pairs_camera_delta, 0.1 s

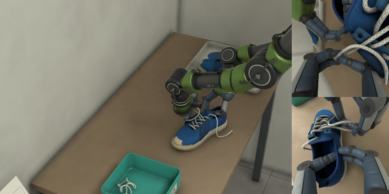R 238 66 1877, -57 80 17, -49 -51 71, 0, tips 0 -10 128, 12 4 128, -12 9 132. L 181 39 1887, 37 10 92, -21 98 -2, 0, tips 0 0 126, 12 -2 128, -12 -4 130. Base. Camera 1213, -1 -81 -59

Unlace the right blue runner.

R: position x=+0 y=+4 z=+3 rotation rx=+0.3 ry=-0.1 rz=+0.5 thumb thumb_x=+0 thumb_y=+15 thumb_z=-10 index index_x=+0 index_y=-8 index_z=-5 middle middle_x=+0 middle_y=-16 middle_z=-9 | L: position x=+2 y=+3 z=+1 rotation rx=+0.4 ry=-0.1 rz=-0.6 thumb thumb_x=+0 thumb_y=-6 thumb_z=-6 index index_x=+0 index_y=+4 index_z=-3 middle middle_x=+0 middle_y=+8 middle_z=-5 | base forward=+0 left=+0 turn_left=+0.0
